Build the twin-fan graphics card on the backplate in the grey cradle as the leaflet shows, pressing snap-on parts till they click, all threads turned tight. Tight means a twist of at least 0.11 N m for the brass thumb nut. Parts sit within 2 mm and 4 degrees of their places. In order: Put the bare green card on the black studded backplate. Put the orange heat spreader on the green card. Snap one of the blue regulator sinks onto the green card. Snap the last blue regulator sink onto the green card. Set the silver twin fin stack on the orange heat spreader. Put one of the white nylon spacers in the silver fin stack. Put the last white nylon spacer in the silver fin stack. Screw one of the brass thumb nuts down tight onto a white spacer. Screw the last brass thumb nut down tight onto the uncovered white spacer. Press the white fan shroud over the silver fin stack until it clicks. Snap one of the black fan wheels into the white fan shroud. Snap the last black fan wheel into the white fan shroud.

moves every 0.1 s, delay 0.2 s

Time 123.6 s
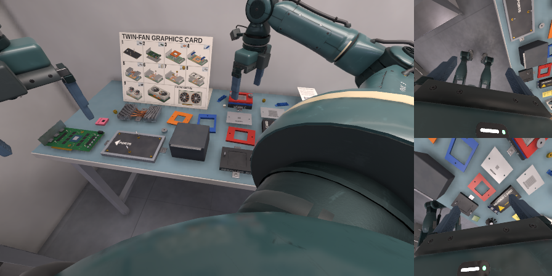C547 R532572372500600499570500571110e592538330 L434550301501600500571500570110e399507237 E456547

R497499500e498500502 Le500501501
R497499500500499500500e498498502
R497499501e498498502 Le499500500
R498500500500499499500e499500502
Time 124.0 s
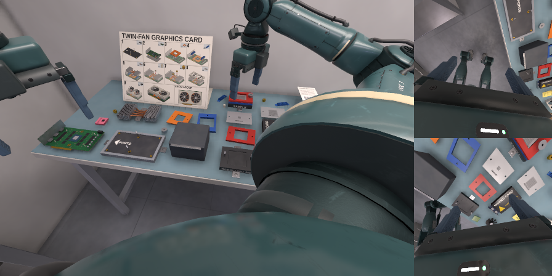C547 R531571371500600500569500572110e591538331 L434550301501600500571500570110e399507237 E456547

R498498501501499500500e498499502
R498499500e499497500
R499499500e500498501
R500498500501499499500e500497500
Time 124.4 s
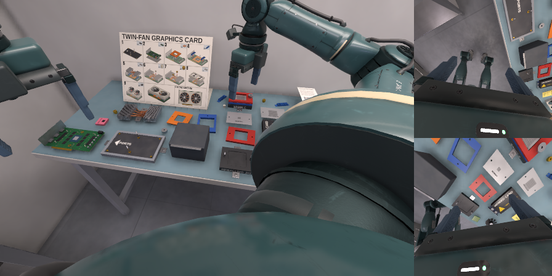C547 R530571372501600500568499573110e590538332 L434550301501600500571500570110e399507237 E456547

Re498500502
R500499500
R500498501
hold
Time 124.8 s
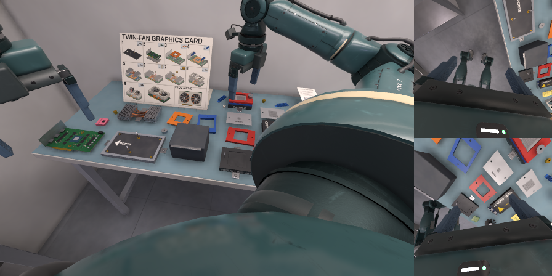C547 R530571372501600501568498574110e590537332 L434551301501600500571500570110e399508237 E456547

R501499501501501499500
R502499501
R502499500e500501500
R502500500e503493498
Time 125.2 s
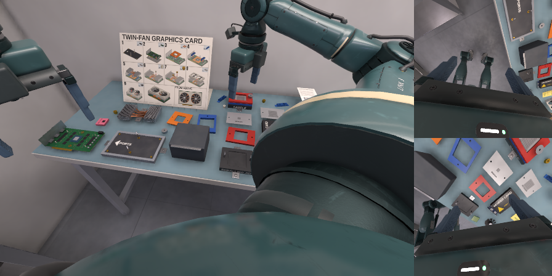C547 R530571372502600502568498573110e590536332 L434551301501600500571500570110e399508237 E456547

R503500500500501500500e502497498 Le500502500
R503499501e502499499
R502500500e502499500
R502501500e502497499
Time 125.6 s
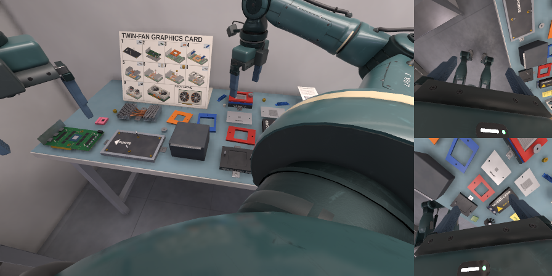C547 R532569372502600502569497573110e591533331 L434549301501600500571500570110e399507237 E456547

R502500500500501500500e502498499
R502501500e502499499
R502501500499501501500e502499499
R502501499e501507500 Le499500500
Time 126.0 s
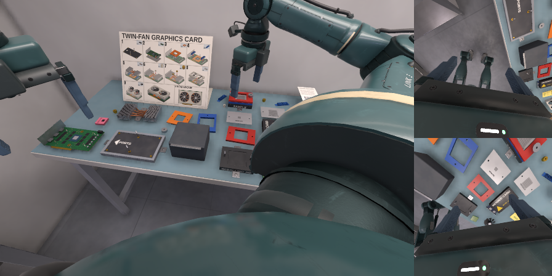C547 R532570372502600502569497572110e591533330 L434550301501600500571500570110e399507237 E456547

Re501505500
R501500500
R501501500e501500500
R501502499500501500500e502500500
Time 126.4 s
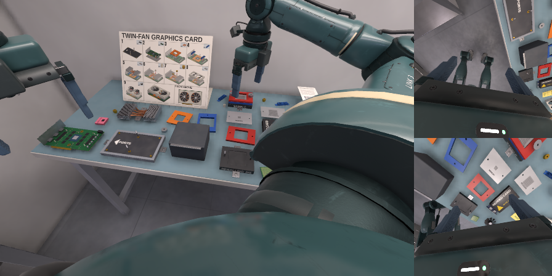C547 R533570372501600501570499571110e592534330 L434550301501600500571500570110e399507237 E456547

R500501499e501500500
R500501500e501501500
R500501500499500501500e501500500
R501501500e501500500
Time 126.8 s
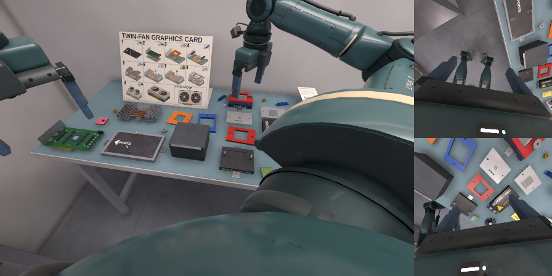C547 R534571372501600501571499571110e592534330 L434550301501600500571500570110e399507237 E456547

Re501500500
Re501501501
Re500501501
Re500500501
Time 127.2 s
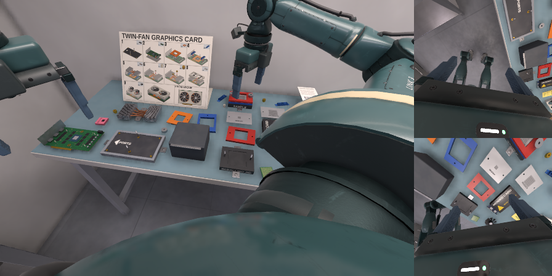C547 R534571372500600500571500571110e593534329 L434550301501600500571500570110e399507237 E456547

Re500500501
Re500500501
Re500501501
hold
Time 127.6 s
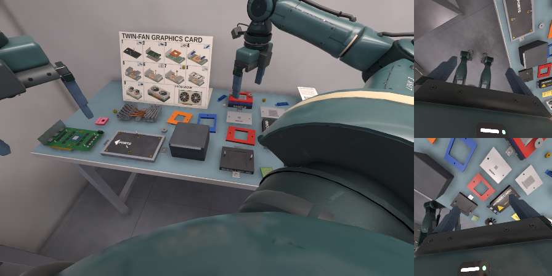C547 R534571372500600500571500571110e593534329 L434550301501600500571500570110e399507237 E456547

hold
B503500497
B510500486
B522499471
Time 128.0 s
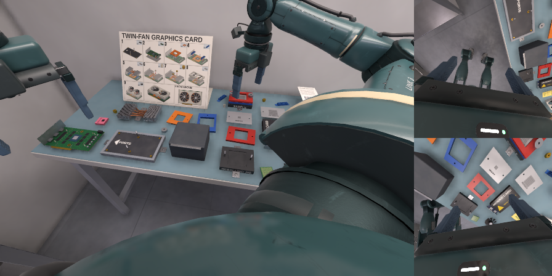C547 R534571372500600500571500571110e593535329 L434550301501600500571500570110e399507237 E456547

B534498456
B544497444
B551497434
B555496428
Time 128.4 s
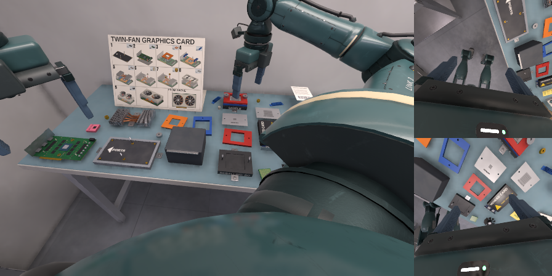C547 R534571372500600500571500571110e592535330 L434549301501600500571500570110e399507237 E456547

B558496424
B557495424
B555496427
B549496435
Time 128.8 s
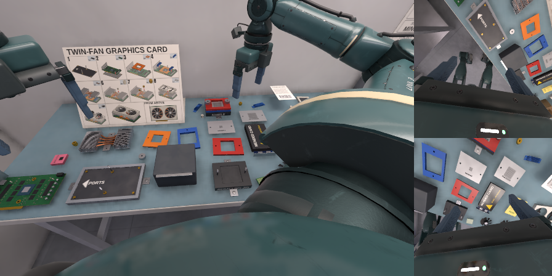C547 R534571372500600500571500571110e593535329 L434550301501600500571500570110e399507237 E456547

B541497446
B531498459
B520499473
hold
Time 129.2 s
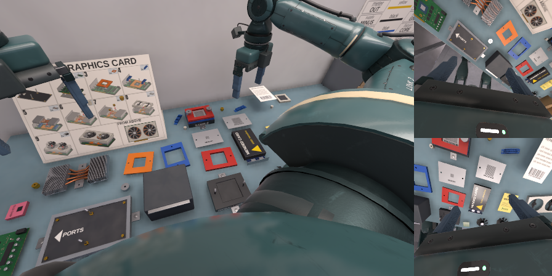C547 R534571372500600500571500571110e593535329 L435550301501600499571500570110e399507237 E456547

hold
hold
B501500499 E508501
E531505
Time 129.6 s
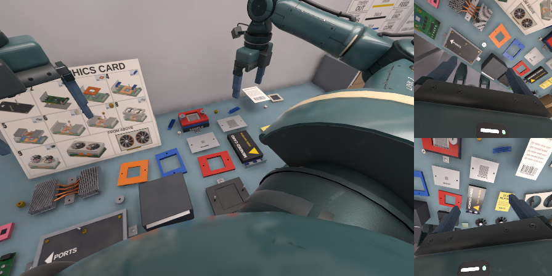C547 R534571372500600500571500571110e593535329 L434550301501600500571500570110e399507237 E456547

E564511
E598517
E620521
E627522
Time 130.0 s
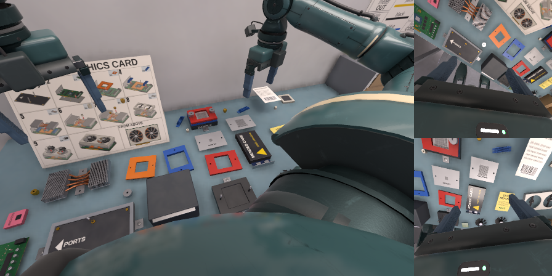C548 R547571368500600500577500563110e602534320 L442549307501600500578500563110e400507247 E461548

E614520
E586515
E551509
hold
